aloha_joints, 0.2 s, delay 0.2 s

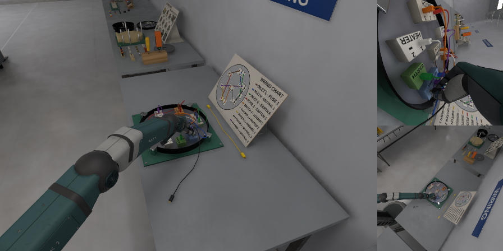R joints 40 77 37 14 -52, 696 -553 70, 0 -62 -78, 100 -2 2, 0, tips 11 37 125, 16 58 126, 7 45 63. Torso joints 625. Base. Camera -50 -339 766, 74 -20 -65, -26 -97 0
[0.696, 1.343, 0.641, 0.249, -0.903, 0.00, 0.011, 0.037, 0.125, 0.016, 0.058, 0.126, 0.007, 0.045, 0.063, 0.625, 0.000, 0.000, 0.000]

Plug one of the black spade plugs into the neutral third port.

[0.700, 1.339, 0.650, 0.247, -0.894, 0.00, 0.017, 0.059, 0.116, 0.020, 0.035, 0.116, 0.007, 0.045, 0.063, 0.625, 0.000, 0.000, 0.000]
